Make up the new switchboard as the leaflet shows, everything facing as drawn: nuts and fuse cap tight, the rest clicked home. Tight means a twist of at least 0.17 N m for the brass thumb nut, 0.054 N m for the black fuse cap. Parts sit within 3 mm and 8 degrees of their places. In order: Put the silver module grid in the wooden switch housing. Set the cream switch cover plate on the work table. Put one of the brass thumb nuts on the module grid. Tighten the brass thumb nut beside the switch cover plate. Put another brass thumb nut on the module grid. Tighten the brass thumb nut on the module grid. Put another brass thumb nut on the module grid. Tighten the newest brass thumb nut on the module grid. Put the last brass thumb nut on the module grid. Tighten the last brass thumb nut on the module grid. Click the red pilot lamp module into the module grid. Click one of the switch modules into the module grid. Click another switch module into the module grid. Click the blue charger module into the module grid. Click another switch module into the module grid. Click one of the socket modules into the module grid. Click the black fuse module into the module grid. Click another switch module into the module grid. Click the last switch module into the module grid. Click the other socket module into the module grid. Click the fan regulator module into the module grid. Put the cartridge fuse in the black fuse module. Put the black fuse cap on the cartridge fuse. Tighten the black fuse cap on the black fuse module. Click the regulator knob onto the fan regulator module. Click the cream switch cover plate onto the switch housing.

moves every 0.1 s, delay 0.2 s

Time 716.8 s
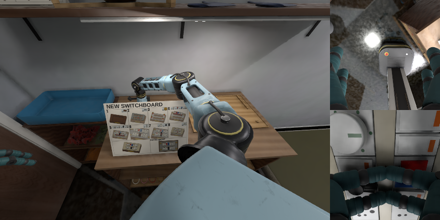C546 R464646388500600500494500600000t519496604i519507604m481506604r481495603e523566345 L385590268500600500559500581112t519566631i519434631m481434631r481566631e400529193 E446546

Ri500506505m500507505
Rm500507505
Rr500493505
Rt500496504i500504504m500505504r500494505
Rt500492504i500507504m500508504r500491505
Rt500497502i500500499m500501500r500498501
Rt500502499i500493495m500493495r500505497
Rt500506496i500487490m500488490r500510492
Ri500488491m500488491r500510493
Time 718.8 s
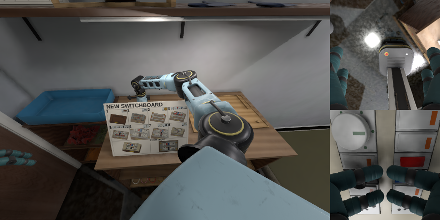C546 R464644387500600500494500600006t519489607i519511606m481511606r481490606e524565346 L385590268500600500559500581112t519566631i519434631m481434631r481566631e400529192 E446546

Ri500486489
Rt500505496i500491493m500491493r500509493
R501493498t500500504i500497503m500497502r500503502
R501484498t500480521i500519522m500518522r500481522
R500470499t500457526i500541527m500541527r500459527
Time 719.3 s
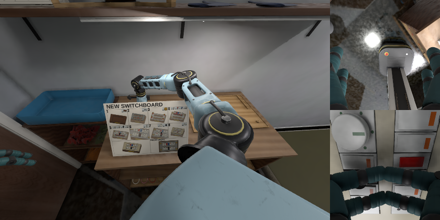C546 R464644387500600500494500600000t519495604i519505602m481505602r481495602e524565345 L386590268500600500559500581112t519566631i519434631m481434631r481566631e401529192 E446546

R499458500t500454521i500547523m500547523r500452523
R495447501t500468508i500536511m500537511r500463511
R491440503t500484501i500523503m500523503r500477503
R488439503i500510500m500510500r500490500
R487442504i500505500
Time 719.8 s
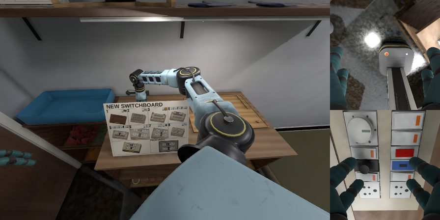C546 R464632388499600500494500600080t519450631i519546630m481546631r481454631e527560346 L386590268500600500559500581112t519566631i519434631m481434631r481566631e401529192 E446546

R489452503m500501500r500499500
R491462502t500501500
R495475501t500501500
Ri500499500m500499500r500501500
hold
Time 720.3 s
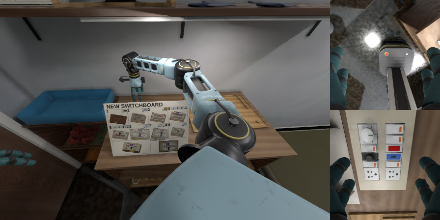C546 R459611390499600500494500600095t519444631i519555631m481556631r481444631e523554346 L386590268500600500559500581112t519566631i519434631m481434631r481566631e401529192 E446546

hold
Rm500499500r500501500
hold
hold
hold
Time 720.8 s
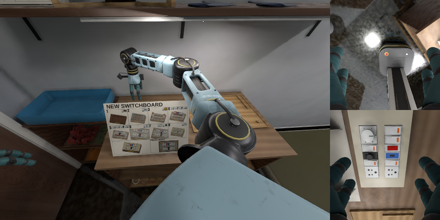C546 R458608390500600500494500600093t519445631i519555631m481555631r481445631e522552346 L386590268500600500559500581112t519566631i519434631m481434631r481566631e401529192 E446546

R501499498
hold
hold
hold
hold
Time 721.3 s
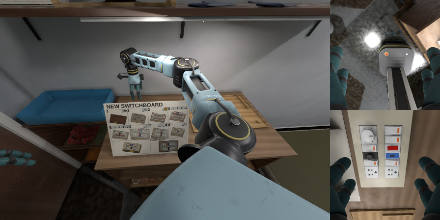C546 R458608390500600500494500600093t519445631i519555631m481555631r481445631e522552346 L386590268500600500559500581112t519566631i519434631m481434631r481566631e401529192 E446546

done
